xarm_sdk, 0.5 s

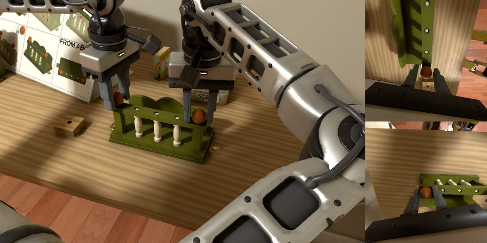R 449 -120 111, 0 0 -100, -44 90 0, 32. L 415 51 109, 0 0 -100, -100 2 0, 37. Base. Camera 24 -313 471, 68 37 -63, 49 -87 2
right.set_servo_cartesian([449.0, -120.0, 110.9, -180.0, 0.0, -153.8])
right.set_gripper_position(248)
left.set_servo_cartesian([414.8, 51.1, 108.8, 179.8, 0.2, -91.0])
left.set_gripper_position(286)
base.move(0.0, 0.0, 0.0)

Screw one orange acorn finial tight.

right.set_servo_cartesian([449.2, -120.7, 109.9, -179.9, 0.0, -184.3])
right.set_gripper_position(0)
left.set_servo_cartesian([414.6, 51.3, 108.5, 179.9, 0.2, -22.4])
